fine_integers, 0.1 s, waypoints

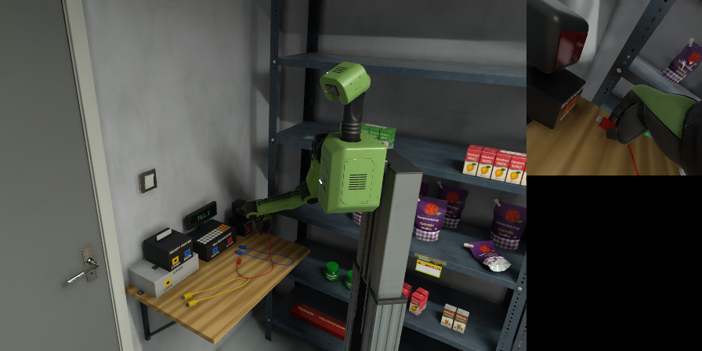R 271 -543 53, -3 -13 -99, -65 -75 11, 10, tips 14 34 125, 21 61 127, 4 56 125, -13 52 122. Base. Camera 467 1175 1057, -11 -92 -38, -99 11 1
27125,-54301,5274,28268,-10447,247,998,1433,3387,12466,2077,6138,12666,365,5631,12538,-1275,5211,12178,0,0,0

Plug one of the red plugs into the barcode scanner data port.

29798,-56792,4921,28544,-10491,346,62,1740,5888,11467,1981,4411,12008,451,4941,12221,-1259,5120,12137,-5,0,0
